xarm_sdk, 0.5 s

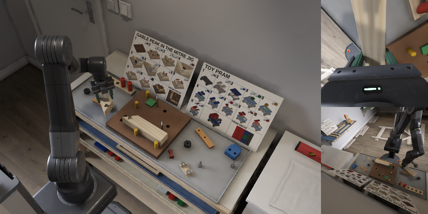R 474 221 128, 0 0 -100, 86 -51 0, 58. Base. Camera -173 -611 1226, 53 39 -75, 59 -80 0
arm.set_servo_cartesian([473.7, 221.1, 127.5, 180.0, 0.2, 59.3])
arm.set_gripper_position(447)
base.move(0.0, 0.0, 0.0)

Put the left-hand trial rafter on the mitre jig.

arm.set_servo_cartesian([511.5, 149.6, 146.7, 180.1, 0.1, 32.5])
arm.set_gripper_position(369)
base.move(0.0, -0.1, 0.0)
